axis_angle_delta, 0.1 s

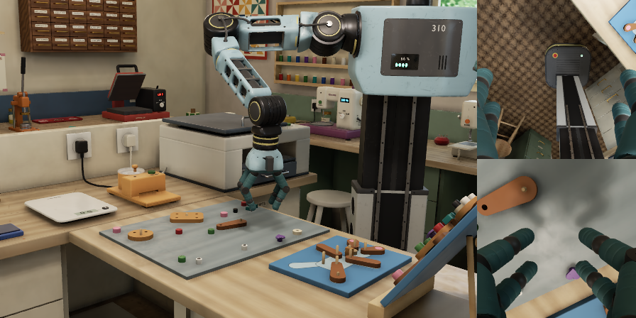R 303 -395 82, -7 -2 -100, -24 97 0, 40, tips 19 -28 131, 19 28 131, -19 27 131, -19 -28 131. L 396 112 414, 0 0 -100, 0 -100 0, 112, tips 19 66 131, 19 -66 131, -19 -66 131, -19 66 131. Base. Camera 1587 -415 455, -98 -3 -21, -3 100 2

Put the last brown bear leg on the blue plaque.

right position: -1.1 -2.2 -0.2; rotation: 0.00 -0.06 -1.00 23.8; gripper: 4.0; thumb: 0.0 0.0 0.0; index: 0.0 0.0 0.0; middle: 0.0 0.0 0.0; ring: 0.0 0.0 0.0
base: 0.0 0.0 0.0
